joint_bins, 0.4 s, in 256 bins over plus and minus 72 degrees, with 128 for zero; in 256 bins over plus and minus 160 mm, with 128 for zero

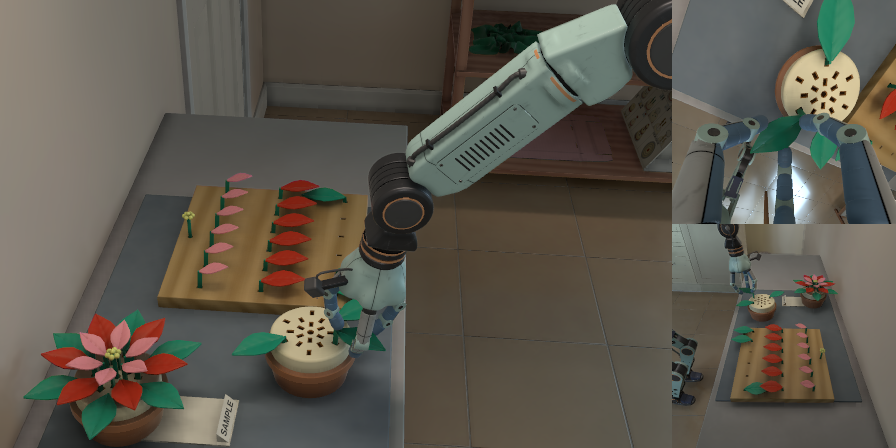R joints -1 28 99 -9 34 96, 536 -12 125, 18 -8 -98, 2 -100 9, 42, tips 0 -29 147, 25 14 147, -24 15 147. Torso joints 254. Base. Camera 514 913 976, 5 -81 -59, -100 -7 2

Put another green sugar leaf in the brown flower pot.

131 134 117 140 143 115 72 128 124 129 128 128 128 127 127 128 128 128 128 128
